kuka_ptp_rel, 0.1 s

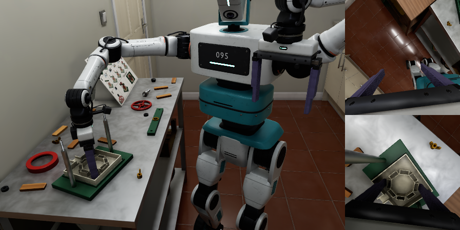R joints 98 36 -115 70 -77 74 63, 570 -275 39, 1 0 -100, 53 85 0, 115. L joints 0 133 31 123 140 -87 44, 295 265 304, 0 0 -100, 0 -100 0, 128. Torso joints 381. Base. Camera 991 491 641, -67 -59 -46, -63 77 -7

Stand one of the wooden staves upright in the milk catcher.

R: PTP_REL {A1 0.18, A2 0.10, A3 0.03, A4 0.20, A5 0.01, A6 0.15, A7 0.09}
R: GRIP(119.9)
